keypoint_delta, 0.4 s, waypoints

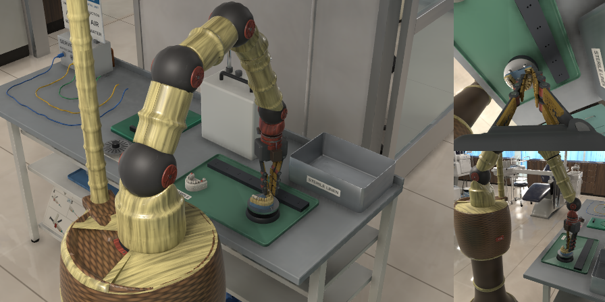R 133 1264 1749, 0 100 0, 93 0 37, 15. Base. Camera 1355, 0 54 84, 100 0 0

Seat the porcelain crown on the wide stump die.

R500455500 B500500500
